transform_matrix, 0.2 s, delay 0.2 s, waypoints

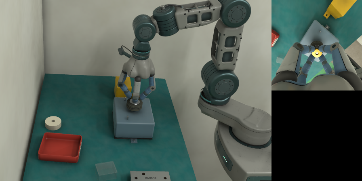R 484 -105 142, -1 0 -100, -99 14 1, 24, tips 0 -21 156, 22 0 157, 0 22 158, -21 0 157. Base. Camera 681 956 870, -15 -82 -55, -99 11 11
matrix: -0.143 -0.990 -0.008 0.484 -0.990 0.143 -0.002 -0.105 0.003 0.007 -1.000 0.142; gripper: 0.024; thumb: 0.000 -0.021 0.156; index: 0.022 0.000 0.157; middle: 0.000 0.022 0.158; ring: -0.021 0.000 0.157
base: 0.000 0.000 0.000

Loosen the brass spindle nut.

matrix: -0.146 -0.989 -0.003 0.484 -0.989 0.146 -0.004 -0.106 0.005 0.002 -1.000 0.142; gripper: 0.029; thumb: 0.000 -0.025 0.156; index: 0.026 0.000 0.157; middle: 0.000 0.026 0.158; ring: -0.025 0.000 0.157
base: 0.001 0.000 0.000
